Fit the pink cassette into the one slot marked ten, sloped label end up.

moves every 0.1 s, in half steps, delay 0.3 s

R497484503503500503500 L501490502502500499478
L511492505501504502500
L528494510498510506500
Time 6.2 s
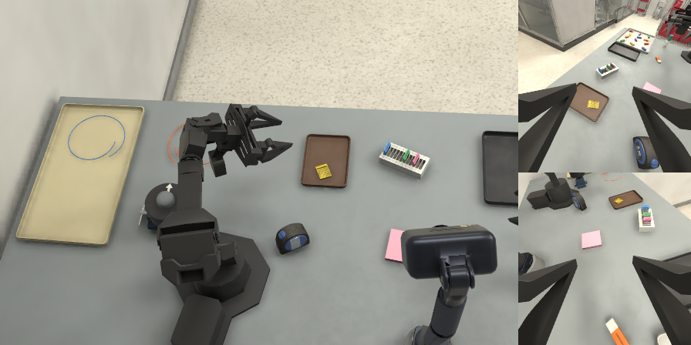C556 R594817434424561521529505595066 L480806475580553528535496406066

L554498515494518513500
L578500517493528519500
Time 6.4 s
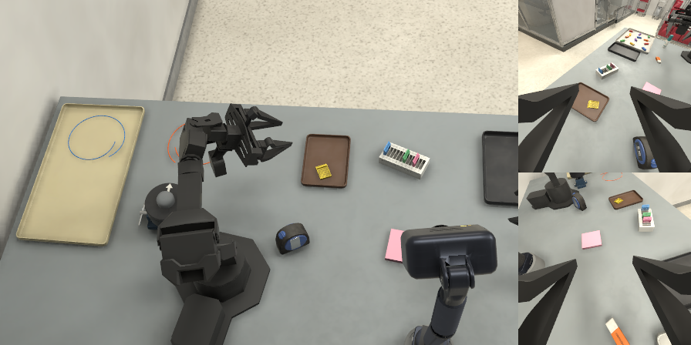C556 R594817434424561521529505595066 L480806475580553528535496406056

L602504522495538526500
L621510527495544532500
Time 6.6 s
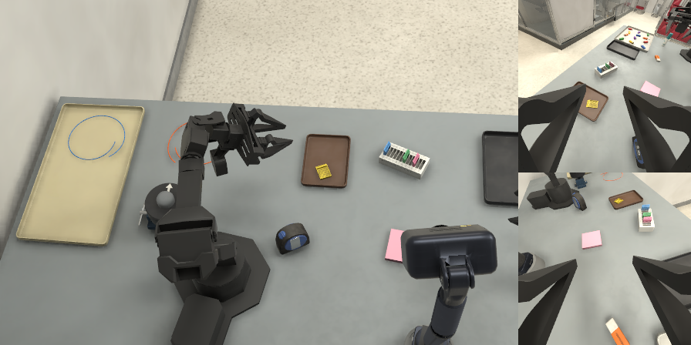C556 R594817434424561521529505595066 L482807475580555525533495406044

L635516529499548535500
L641518529502550538500
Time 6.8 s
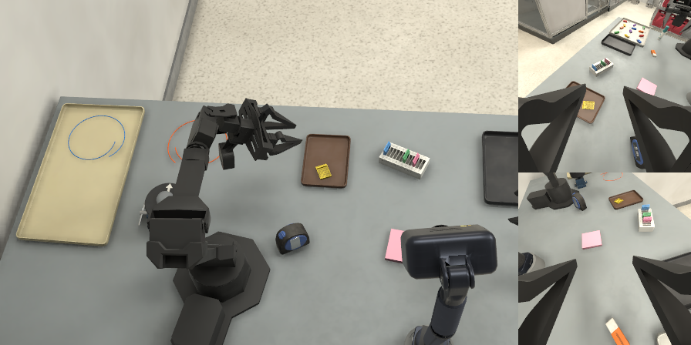C556 R594817434424561521529505595066 L488808476578560517526493404044

L641522529506550537500
L640526528508548538500
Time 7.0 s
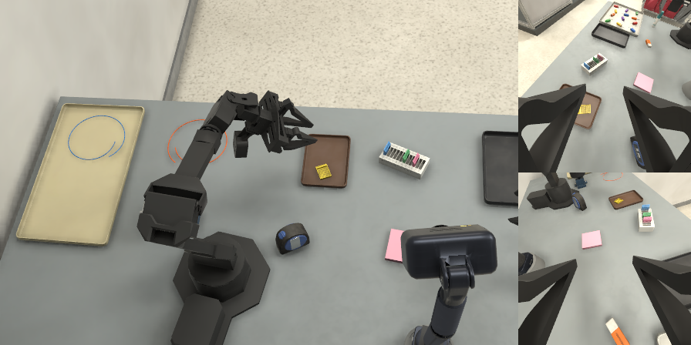C556 R594817434424561521529505595066 L497810478573568505514492401044

L639534530513548537500
L639538530515548535500
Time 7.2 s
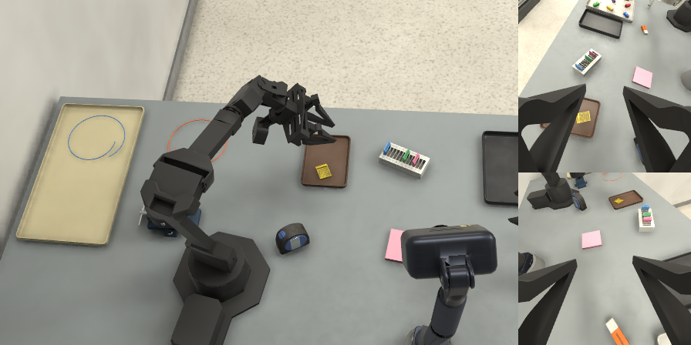C556 R594817434424561521529505595066 L508813480566575495501492400044

L637546530520548533500
L633554529523546531500
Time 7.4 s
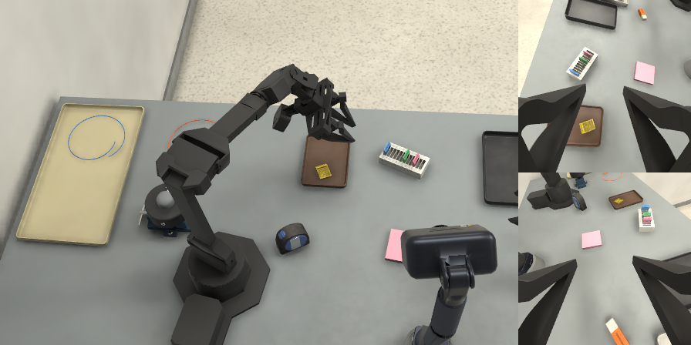C556 R594817434424561521529505595066 L519816482556582488489493401044

L619560527526544528500
L599564523525540523500
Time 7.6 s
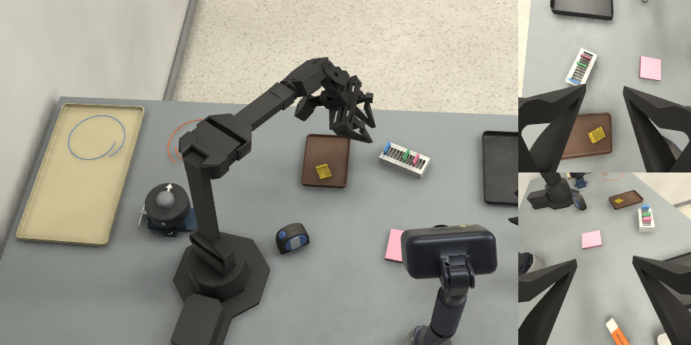C556 R594817434424561521529505595066 L529821484545588484476494403044

L574560516520532516500
L551554512
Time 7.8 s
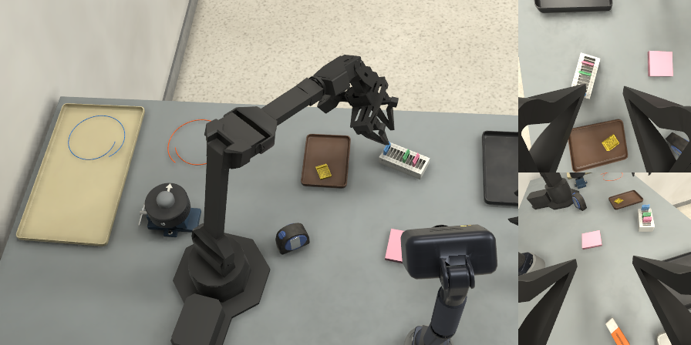C556 R594817434424561521529505595066 L539827486534593483464496407044

L533540509
L523524508
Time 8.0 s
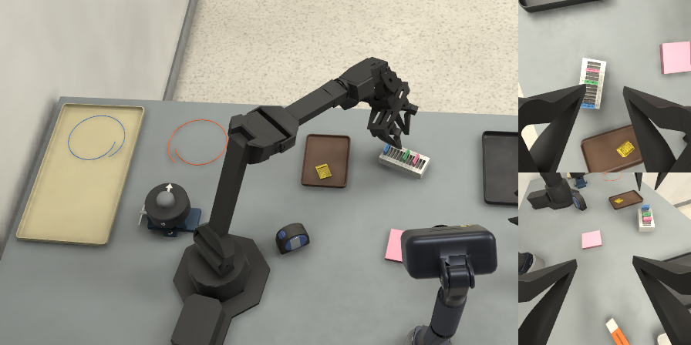C556 R594817434424561521529505595066 L546833487525596485455498411044

L517506507504502495500
hold
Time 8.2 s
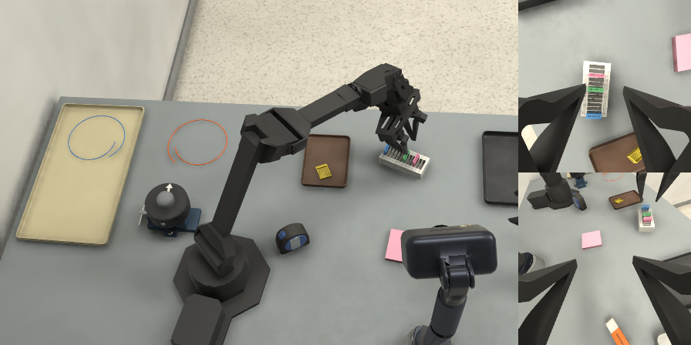C556 R594817434424561521529505595066 L550839488521597487450499413044

L512488501
hold
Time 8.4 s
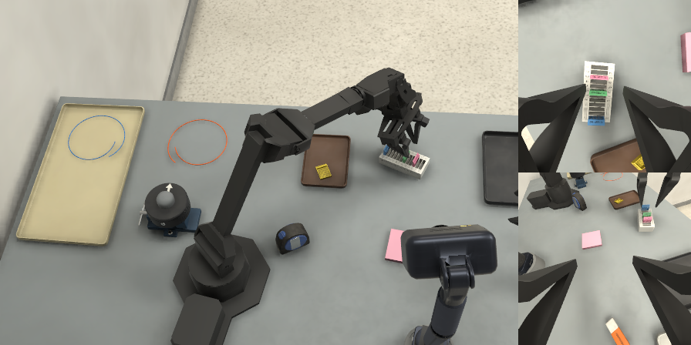C556 R594817434424561521529505595066 L550842488521597487450499413044

hold
L513486499
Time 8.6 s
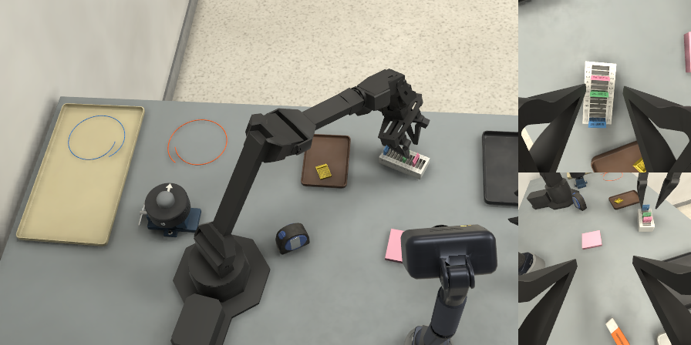C556 R594817434424561521529505595066 L551843488521597487450499414044

L517492498507502496500
L519502497511502497500
L524514496513502497500
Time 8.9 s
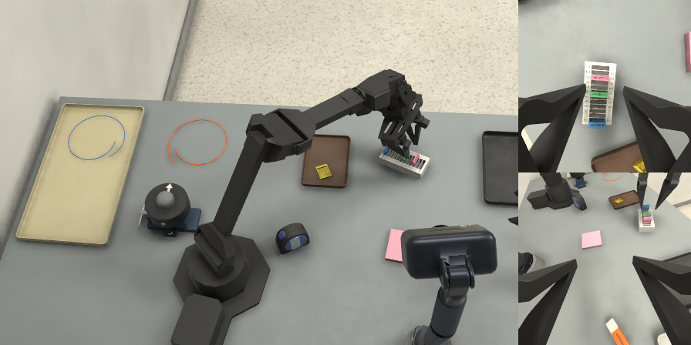C556 R594817434424561521529505595066 L551843488521597487450499414044

L521524493509504496500
L516530494
